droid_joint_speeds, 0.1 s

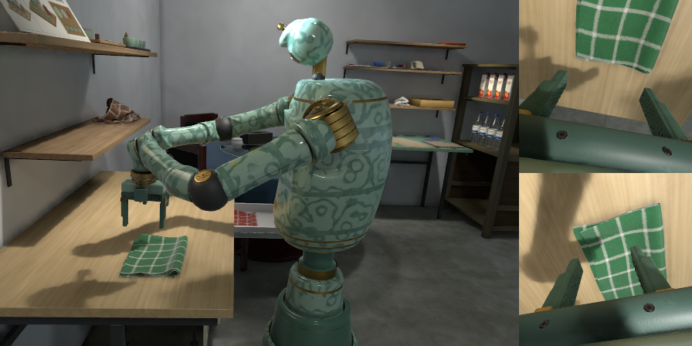R joints 73 19 -77 76 101 -107 -2, 537 -99 949, 5 1 -100, -100 0 -5, 60. L joints 65 20 -63 81 100 -122 5, 523 111 960, 4 -1 -100, -100 -1 -4, 90. Torso joints 390. Base. Camera 243 1149 1397, -3 -97 -26, -100 2 5

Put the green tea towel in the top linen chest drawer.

[0.00, 0.01, 0.00, 0.03, 0.00, 0.00, 0.01, 0.45, 0.00, 0.00, -0.01, 0.02, 0.01, -0.01, 0.02, 0.18, 0.000, 0.000, 0.000, 0.00]
